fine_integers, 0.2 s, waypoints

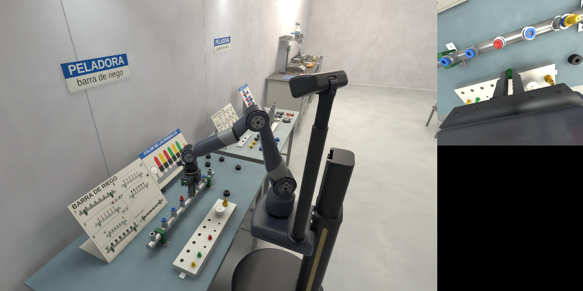R 456 201 162, 0 1 -100, 0 -100 -1, 12. Base. Camera -69 985 925, 38 -80 -47, -90 -43 -1
45554,20116,16177,-31336,-27,35,1174,0,0,0

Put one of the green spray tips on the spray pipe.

49155,16302,16767,-31382,-19,-23,789,2,-1,0
